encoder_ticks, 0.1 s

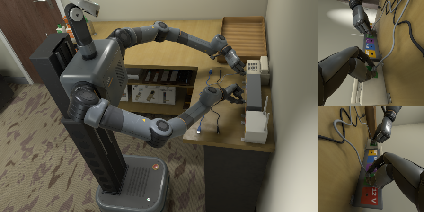R joints 61 12 -82 64 -7 -25 32, 667 186 51, 74 0 -67, 19 96 21, 1, tips 16 34 123, 24 57 125, 6 45 64, -14 43 56. L joints 41 66 -68 52 -2 48 24, 683 414 51, 70 -7 -71, -14 96 -23, 0, tips 15 -35 123, 24 -58 125, 6 -45 64, -14 -42 57. Torso joints 633. Base. Camera 559 -810 1002, -22 68 -70, 97 18 -14
2740,2187,1120,2772,1963,1762,2417,1,16,34,123,24,57,125,6,45,64,-14,43,56,2513,2798,1275,2638,2021,2589,2315,0,15,-35,123,24,-58,125,6,-45,64,-14,-42,57,633,0,0,2048

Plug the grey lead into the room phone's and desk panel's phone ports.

2742,2180,1123,2744,1964,1776,2416,1,21,62,111,22,30,110,6,45,64,-14,43,57,2522,2784,1269,2615,2020,2595,2315,0,20,-61,112,22,-32,112,6,-45,64,-13,-42,57,633,0,0,2048
